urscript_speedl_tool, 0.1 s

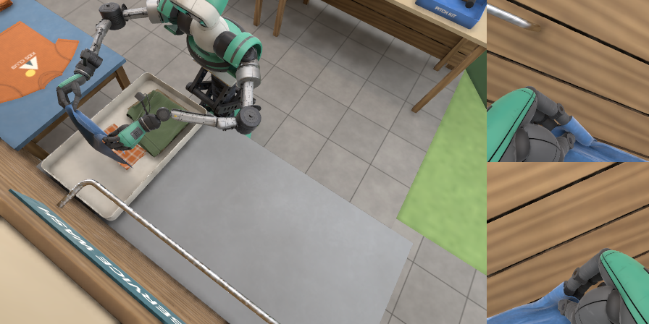R -599 923 619, 25 40 -88, -90 -24 -37, 0, tips 15 45 122, 20 54 125, 5 53 124, -12 48 122, -28 50 109. L -445 917 493, -92 40 5, 16 25 95, 0, tips 15 -52 119, 23 -56 126, 3 -52 124, -13 -49 122, -28 -51 110. Base. Camera 1234, 5 91 41, 100 -6 0

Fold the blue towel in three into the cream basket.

speedl(in_tool([-0.056, 0.034, 0.044, -0.04, 0.01, -0.02]), a=5) # right
rq_move(255) # right
set_thumb([0.000, 0.000, 0.000]) # right
set_index([0.000, 0.000, 0.000]) # right
set_middle([0.000, 0.000, 0.000]) # right
set_ring([0.000, 0.000, 0.000]) # right
set_little([0.000, 0.000, 0.000]) # right
speedl(in_tool([-0.052, -0.025, 0.058, 0.06, 0.01, 0.01]), a=5) # left
rq_move(255) # left
set_thumb([0.000, 0.000, 0.000]) # left
set_index([0.000, 0.000, 0.000]) # left
set_middle([0.000, 0.000, 0.000]) # left
set_ring([0.000, 0.000, 0.000]) # left
set_little([0.000, 0.000, 0.000]) # left
set_base([0.000, 0.000, 0.00])
